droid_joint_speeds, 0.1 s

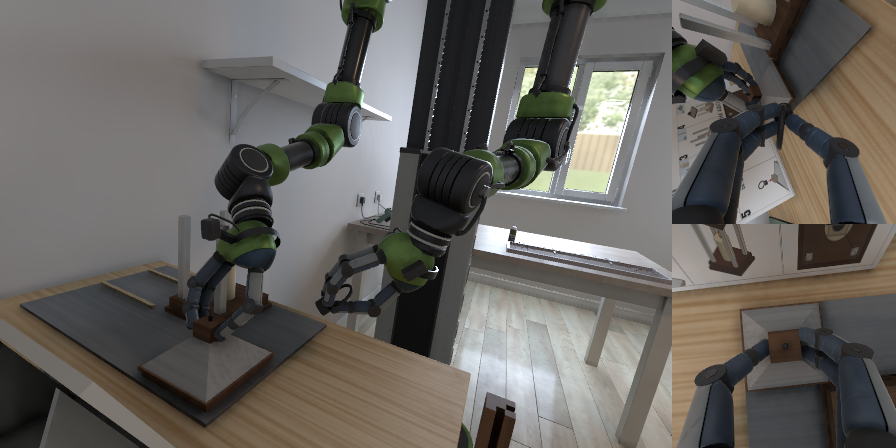R joints -1 8 68 47 -56 61, 609 -155 74, 50 -5 -87, -3 -100 3, 26, tips 0 -21 144, 12 22 146, -12 23 146. L joints -18 1 82 13 -76 -41, 501 -23 110, 39 -70 -59, -39 46 -80, 5, tips 0 10 145, 12 -12 148, -12 -11 147. Torso joints 813. Base. Camera 907 157 314, -88 -42 -20, -45 89 11

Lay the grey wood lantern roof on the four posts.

[0.01, -0.07, 0.58, -0.26, -0.27, 0.59, 0.92, 0.000, 0.000, 0.000, 0.000, 0.000, 0.000, 0.000, 0.000, 0.000, 0.00, 0.07, -0.05, -0.11, -0.04, -0.47, 1.00, 0.000, 0.000, 0.000, 0.000, 0.000, 0.000, 0.000, 0.000, 0.000, 0.000, 0.000, 0.000, 0.00]
